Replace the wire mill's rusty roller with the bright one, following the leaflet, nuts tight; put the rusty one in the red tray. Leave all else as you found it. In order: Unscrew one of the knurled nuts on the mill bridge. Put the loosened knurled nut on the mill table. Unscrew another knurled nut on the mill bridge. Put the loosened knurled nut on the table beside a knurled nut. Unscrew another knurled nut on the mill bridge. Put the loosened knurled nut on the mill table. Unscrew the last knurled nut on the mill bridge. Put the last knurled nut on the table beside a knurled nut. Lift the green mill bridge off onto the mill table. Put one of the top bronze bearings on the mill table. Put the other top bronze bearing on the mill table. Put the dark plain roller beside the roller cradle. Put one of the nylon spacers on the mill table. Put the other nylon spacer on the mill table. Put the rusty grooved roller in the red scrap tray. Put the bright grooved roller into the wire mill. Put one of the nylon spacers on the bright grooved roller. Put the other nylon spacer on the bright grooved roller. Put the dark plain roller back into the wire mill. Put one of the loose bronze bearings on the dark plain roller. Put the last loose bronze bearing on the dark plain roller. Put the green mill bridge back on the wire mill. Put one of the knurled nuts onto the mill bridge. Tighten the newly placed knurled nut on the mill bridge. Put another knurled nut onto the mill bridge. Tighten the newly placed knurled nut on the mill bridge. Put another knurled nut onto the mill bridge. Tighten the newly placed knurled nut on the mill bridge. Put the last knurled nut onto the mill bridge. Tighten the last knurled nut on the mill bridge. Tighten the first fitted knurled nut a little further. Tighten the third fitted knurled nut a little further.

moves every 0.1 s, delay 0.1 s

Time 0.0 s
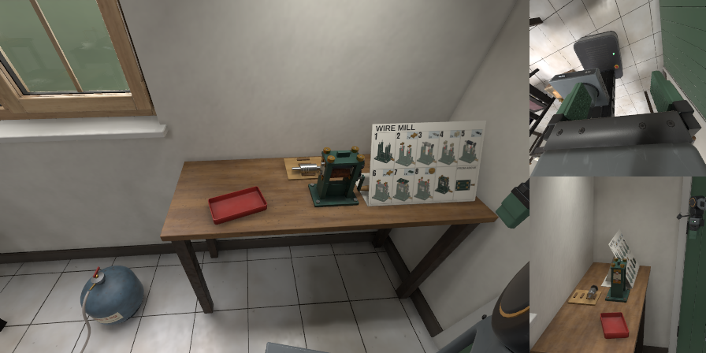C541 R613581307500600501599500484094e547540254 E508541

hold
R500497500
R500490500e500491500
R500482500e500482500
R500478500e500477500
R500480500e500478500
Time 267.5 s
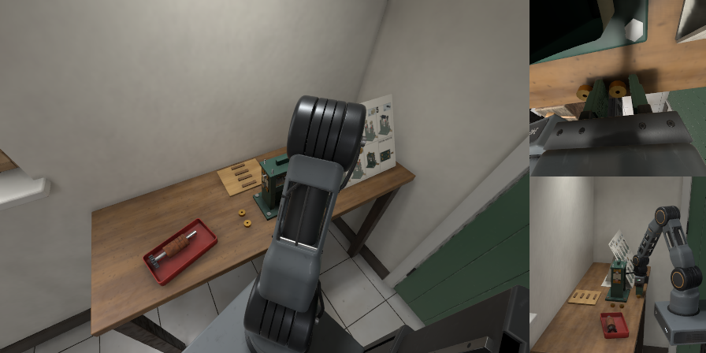C546 R532669359500600500590500544035e515548314 E455546

hold
R500500500500500499465
hold
R500499500500500500500
hold
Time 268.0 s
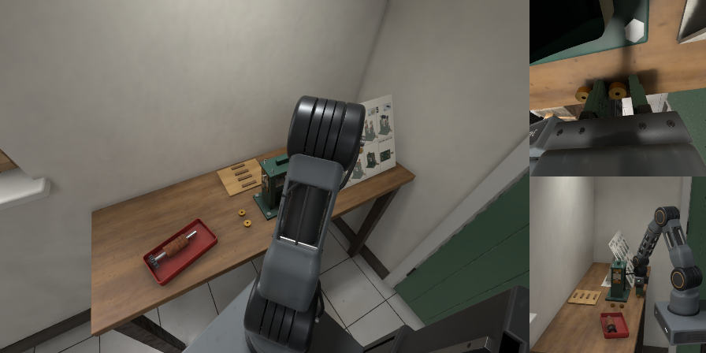C546 R532670359501600500590500544035e516549314 E455546

R500500500
hold
hold
hold
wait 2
R500489500
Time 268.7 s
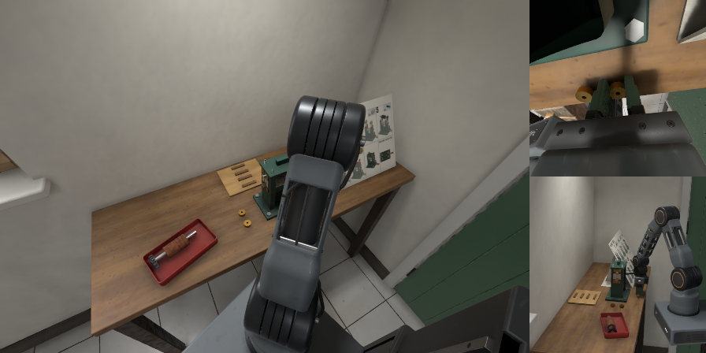C546 R532669359500600500590500544023e516549314 E455546

R500477500500498500500
R500465500500485500500
R499456501500470500500
R499447502500459500500
R498443504499454500500
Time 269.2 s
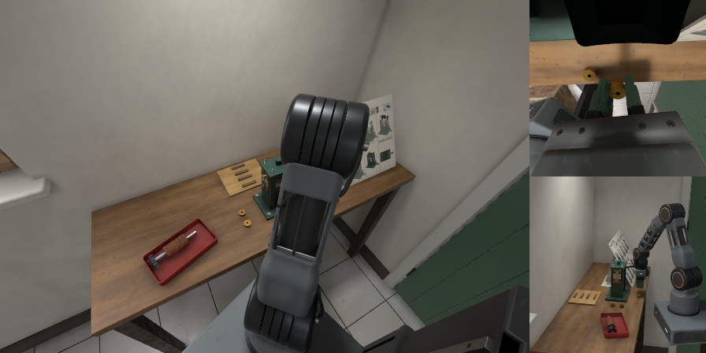C546 R532656359500600500578499563023e512543304 E455546

R497441506499452500500
R496441509499452500500
R494442513499452501500
R491446519499452501500
R486457530500452500500
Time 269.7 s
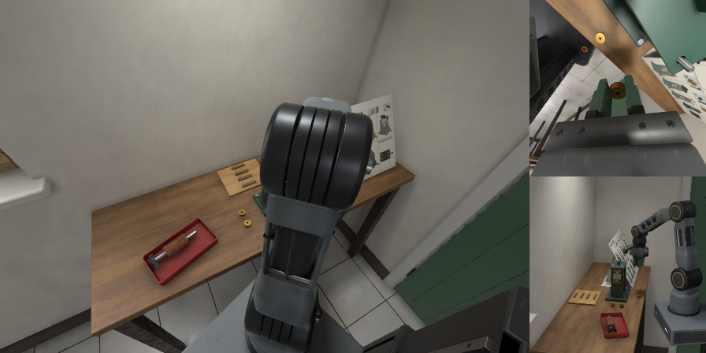C546 R530624363500600500503500600023e506538290 E455546

R482471538500454500500
R484495536499461500500
R489513526500470501500
R494514513501483501500
hold
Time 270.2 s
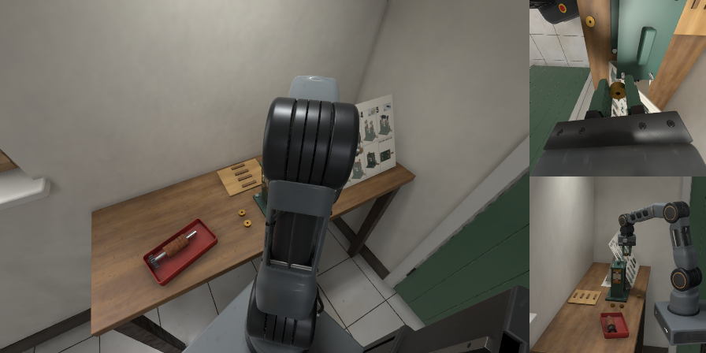C546 R522614378500600499433501574023e506541299 E455546

hold
hold
hold
hold
R500503500
R500505500
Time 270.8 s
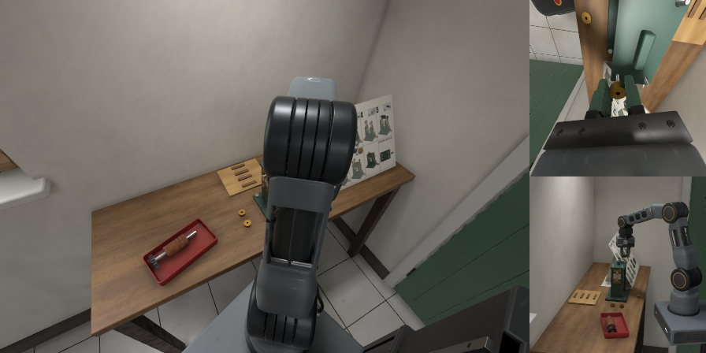C546 R522616380500600500430500571023e506541300 E455546

R500507500
R500507500
R500505500
hold
R500500500
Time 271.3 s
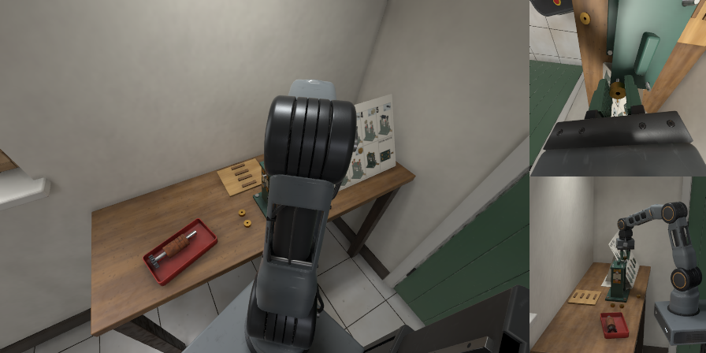C546 R522619380500600500430500571023e506541300 E455546

hold
R500501500
R500505500
R500508500500504500500
R500506500500523500500
R500502501500544499500
R500501501500555499500
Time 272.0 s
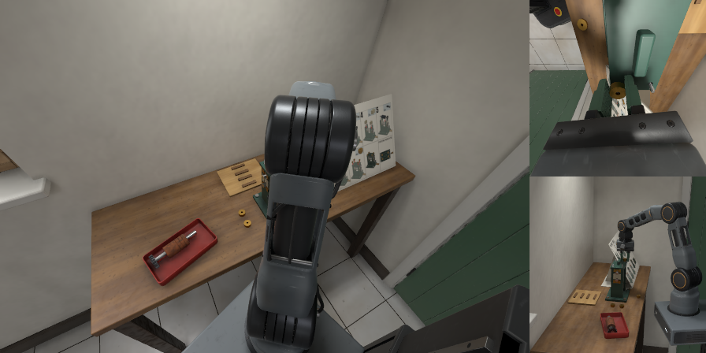C546 R522621380500600500448500585023e506542301 E455546

R500501501500557500500
R500501501500557500500
R500501501500557499500
R500501501500557499500
R500501500500557499500
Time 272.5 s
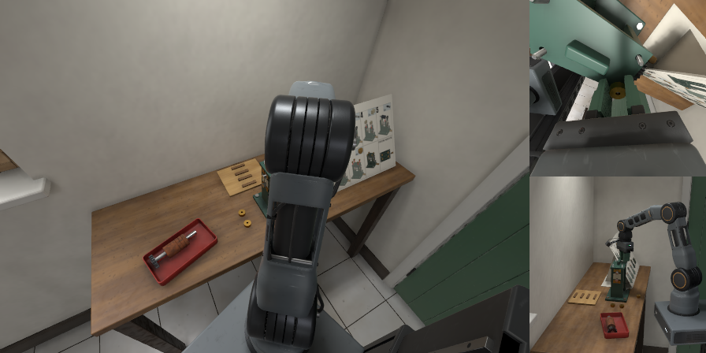C546 R522621380500600500547500588023e506542302 E455546

R500501500501557500500
R500501500501557499500
R500501500500557499500
R500501500500556500500
R500501500500556500500
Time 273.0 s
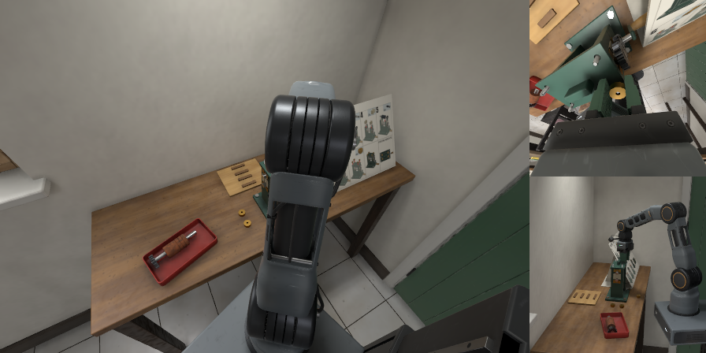C546 R522621380500600500600500503023e506542302 E455546

R499501500500557499500
R499501500500557499500
R499501500500557499500
R499501500500557500500
R499501500500557500500
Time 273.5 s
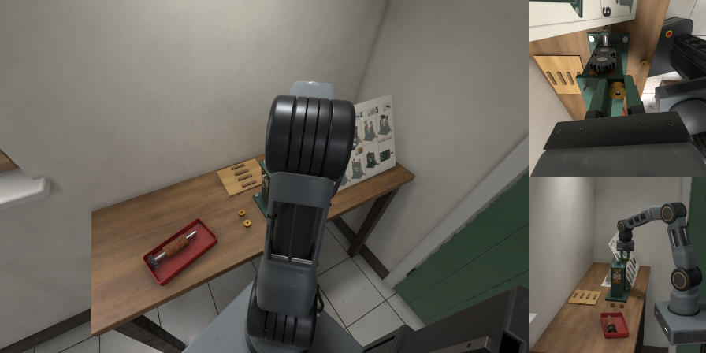C546 R522621380500600500553500415023e506542302 E455546

R499501500500557499500
R499501500500557499500
R498501500501557500500
R498501500501557500500
R498501500500557500500
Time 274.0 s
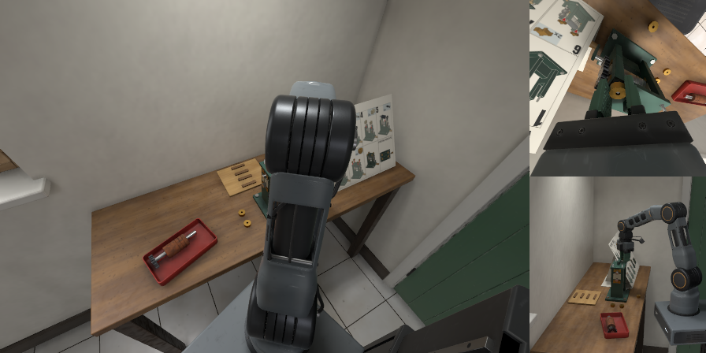C546 R522621380500600500453500412023e506542302 E455546

R498501500500554499510
R498501501500540499500
R499501501501523500500
R499501501501510500500
hold
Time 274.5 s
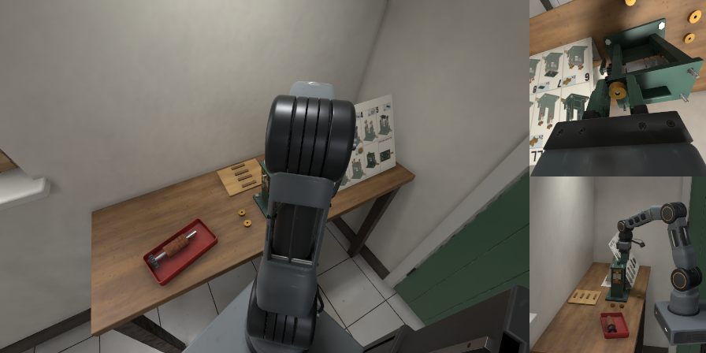C546 R522622380500600500407500464033e507542302 E455546

hold
hold
hold
R500499500500477500500
R500500500500453500500
R500500500499443500500
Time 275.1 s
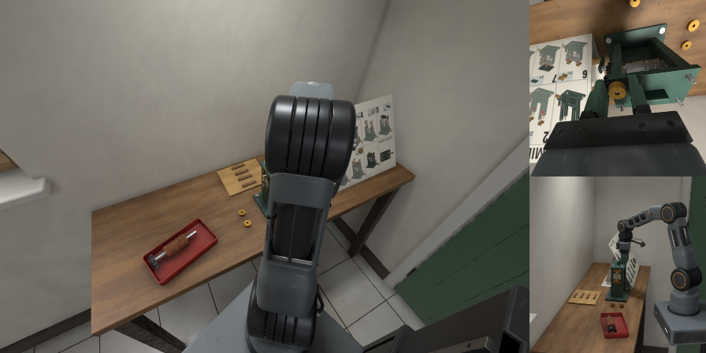C546 R522621380500600500417500445033e506542301 E455546

R500500500499443500500
R500500500500443501500
R500500500500443501500
R500500500500444500500
R500500500500444500500
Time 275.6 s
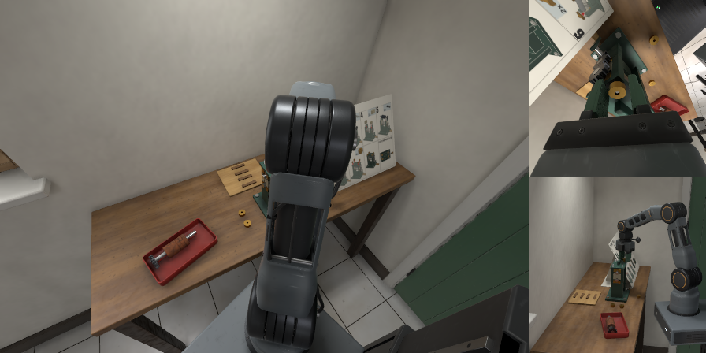C546 R522622380500600500506500400033e506542302 E455546

R500500500499443500500
R500500500499443500500
R500500501500443500500
R500500500500443501500
R500500500499443500500
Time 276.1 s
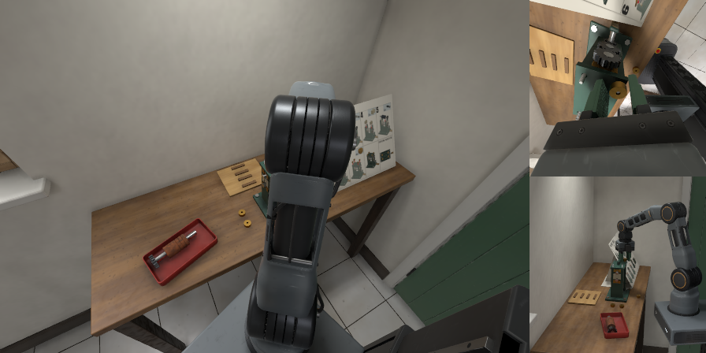C546 R522622380500600500589500455033e506542302 E455546

R500500500499443500500
R500500500500443500500
R500500500500443501500
R500500500500443500500
R500500500500444500500
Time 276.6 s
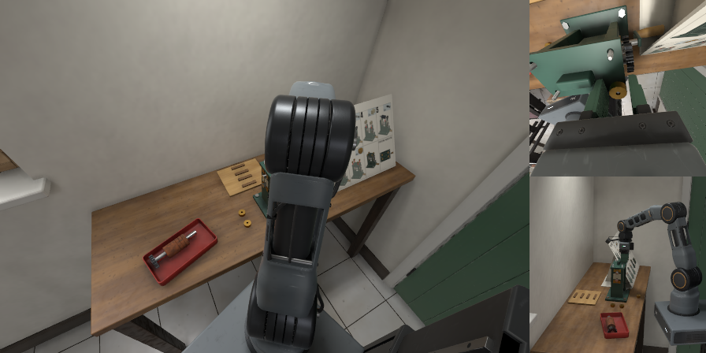C546 R522622380500600500583500555033e506542302 E455546

R500500500500444500500
R500500500499443500500
R500500500499443500500
R500500500500443500500
R500500500500443501500
